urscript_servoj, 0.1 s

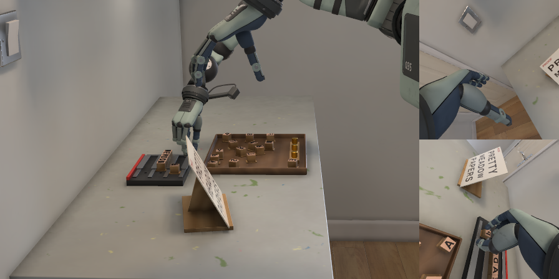R joints 115 18 -16 77 -47 -19 -56, 564 -272 67, 1 0 -100, 55 83 1, 15, tips 13 20 104, 13 59 106, 5 36 62, -8 33 55. L joints 157 33 38 108 51 -14 -21, 520 213 329, 0 0 -100, -100 0 0, 81, tips 13 10 103, 18 -89 104, 3 -89 105, -11 -90 102. Torso joints 724. Base. Camera 642 1304 540, -8 -96 -28, -100 9 -4
servoj([2.0072, 0.3130, -0.2852, 1.3463, -0.8262, -0.3318, -0.9703]) # right
rq_move(207) # right
set_thumb([0.013, 0.020, 0.104]) # right
set_index([0.013, 0.059, 0.106]) # right
set_middle([0.005, 0.036, 0.062]) # right
set_ring([-0.008, 0.033, 0.055]) # right
servoj([2.7399, 0.5722, 0.6719, 1.8921, 0.8828, -0.2386, -0.3665]) # left
rq_move(0) # left
set_thumb([0.013, 0.010, 0.103]) # left
set_index([0.018, -0.089, 0.104]) # left
set_middle([0.003, -0.089, 0.105]) # left
set_ring([-0.011, -0.090, 0.102]) # left
set_torso([0.724])
set_base([0.000, 0.000, 0.0000])

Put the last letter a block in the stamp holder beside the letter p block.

servoj([1.8857, 0.3714, -0.2481, 1.0855, -1.0307, -0.6417, -1.1159]) # right
rq_move(206) # right
set_thumb([0.012, 0.019, 0.104]) # right
set_index([0.012, 0.058, 0.106]) # right
set_middle([0.005, 0.037, 0.062]) # right
set_base([0.000, 0.000, 0.0001])
